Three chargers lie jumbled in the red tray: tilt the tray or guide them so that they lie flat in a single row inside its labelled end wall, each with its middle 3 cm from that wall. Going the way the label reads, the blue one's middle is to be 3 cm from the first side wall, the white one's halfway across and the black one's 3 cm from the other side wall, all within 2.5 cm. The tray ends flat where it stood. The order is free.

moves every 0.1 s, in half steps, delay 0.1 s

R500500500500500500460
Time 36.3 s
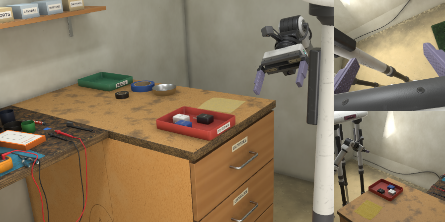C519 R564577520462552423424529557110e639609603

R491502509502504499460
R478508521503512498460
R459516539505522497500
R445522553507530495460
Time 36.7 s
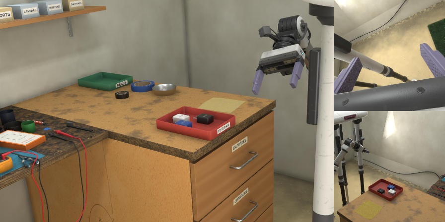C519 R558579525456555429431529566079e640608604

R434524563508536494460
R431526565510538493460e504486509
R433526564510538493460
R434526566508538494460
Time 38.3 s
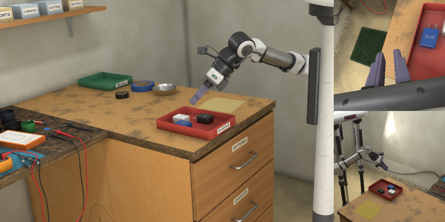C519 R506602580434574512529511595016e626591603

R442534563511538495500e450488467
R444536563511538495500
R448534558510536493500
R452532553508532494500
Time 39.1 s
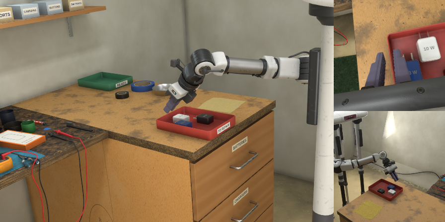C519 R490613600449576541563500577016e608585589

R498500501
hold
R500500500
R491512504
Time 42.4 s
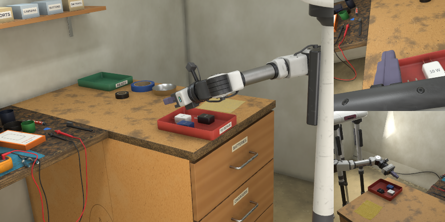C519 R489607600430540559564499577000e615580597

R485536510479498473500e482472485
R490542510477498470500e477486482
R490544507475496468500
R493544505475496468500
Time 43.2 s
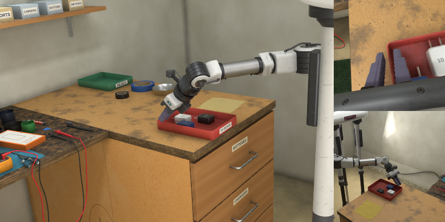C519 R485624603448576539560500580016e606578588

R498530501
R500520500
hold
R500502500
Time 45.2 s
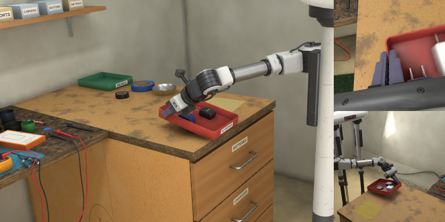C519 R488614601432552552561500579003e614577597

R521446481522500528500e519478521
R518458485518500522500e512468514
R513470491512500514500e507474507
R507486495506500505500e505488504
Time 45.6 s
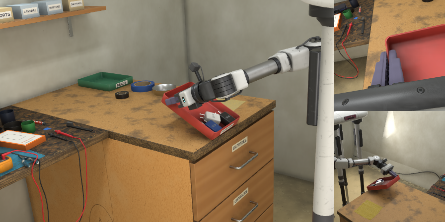C519 R492604598425531558561500579002e618573599

Re500494500
hold
hold
R493510505497500492500
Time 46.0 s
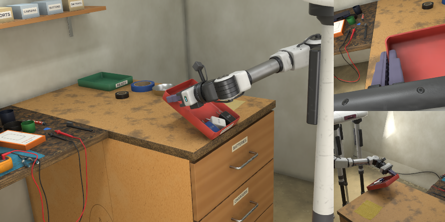C519 R492603597424529559561500579002e618573600

R487524509491500484500
R483542514483500475500
R480556517478500469500
R480564517476500466500
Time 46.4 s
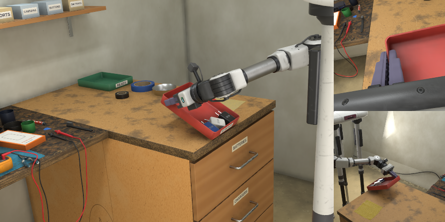C519 R489609600428542556561500579002e615573597

R481566511476498466500
R487564509476500466500
R492562506477500467500
R496546505483500475500
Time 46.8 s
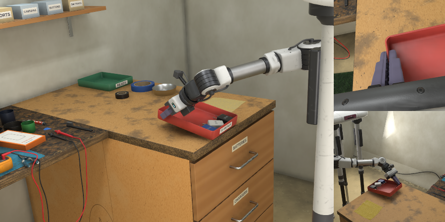C519 R485623602442568545561500579002e608576591

R500534503487498482500
R500516500
hold
R502500499499502496500
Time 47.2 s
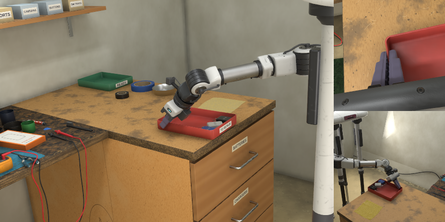C519 R485628603446574540560501580002e606578588

R503500500
R503500500499500496500
hold
hold
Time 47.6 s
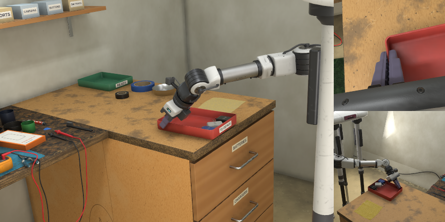C519 R485627603447575540560500580002e606578588

R501500502499500498540
R501500502499500498540
R500498500500500497540
R502496499500500497540
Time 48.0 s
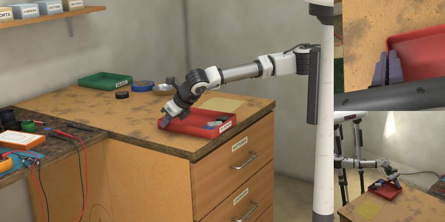C519 R485627603447575540560500580010e606578588

R502492499500500497540
R502484499499500498540
R502458499500500500540
R505432497500500500540
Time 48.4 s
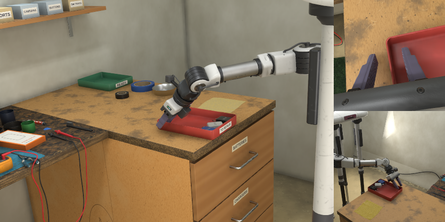C519 R485621603447575540560500580045e606575588

R515410490500500500540
R528402480500500500540e522442521
R541410471500502500540e530442525
R547428467500502500529
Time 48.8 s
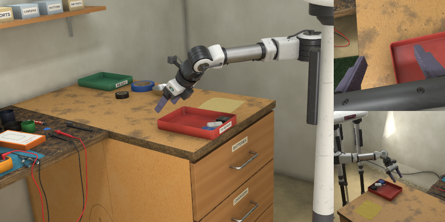C519 R492603598447575540561500579082e610565592

R532460475
R513486491
hold
hold
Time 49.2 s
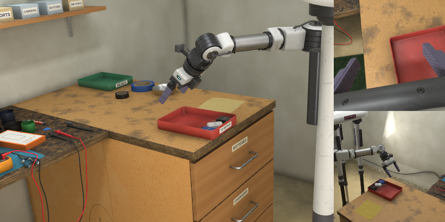C519 R495600596447575540561500579110e613561594

hold
hold
hold
hold
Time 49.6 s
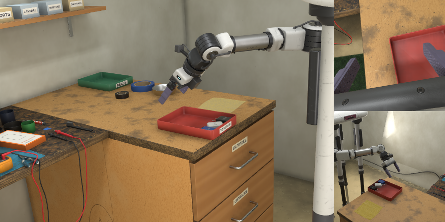C519 R495600596447575540561500579110e613561594

hold
hold
hold
hold
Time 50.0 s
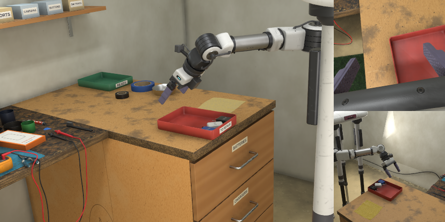C519 R495600596447575540561500579110e613561594

done
